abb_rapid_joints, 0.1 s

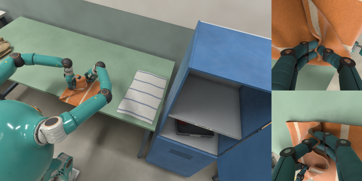R joints 95 47 -69 63 -68 66 -60, 631 -75 834, 1 54 -84, -1 -84 -54, 0, tips 0 -6 145, 12 2 147, -12 5 146. L joints 109 33 -81 80 -83 84 -100, 507 -7 835, -11 -2 -99, -98 -19 11, 0, tips 0 10 146, 12 -6 147, -12 -6 147. Torso joints 410. Base. Camera -159 -655 1911, 61 13 -79, 32 -94 9
T_ROB_R: MoveAbsJ [95.1,46.8,-69.3,63.3,-67.9,65.7,-60.3], vmax, fine, tool0;
T_ROB_R: g_MoveTo 0.0;
T_ROB_R: Set_thumb [0.0,-5.9,145.4];
T_ROB_R: Set_index [11.5,2.5,146.5];
T_ROB_R: Set_middle [-11.5,4.9,146.3];
T_ROB_L: MoveAbsJ [108.7,33.5,-81.1,79.6,-83.1,83.5,-100.2], vmax, fine, tool0;
T_ROB_L: g_MoveTo 0.0;
T_ROB_L: Set_thumb [0.0,9.6,146.1];
T_ROB_L: Set_index [11.5,-5.6,146.8];
T_ROB_L: Set_middle [-11.5,-5.6,146.9];
Set_torso [410.2];
Set_base [0.0,0.0,0.0];

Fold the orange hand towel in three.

T_ROB_R: Set_thumb [0.0,23.4,125.9];
T_ROB_R: Set_index [11.5,-20.8,133.0];
T_ROB_R: Set_middle [-11.5,-18.4,133.5];
T_ROB_L: MoveAbsJ [109.4,34.0,-80.6,80.3,-82.4,84.3,-99.8], vmax, fine, tool0;
T_ROB_L: Set_thumb [0.0,-21.8,126.5];
T_ROB_L: Set_index [11.5,18.4,133.4];
T_ROB_L: Set_middle [-11.5,18.5,133.4];
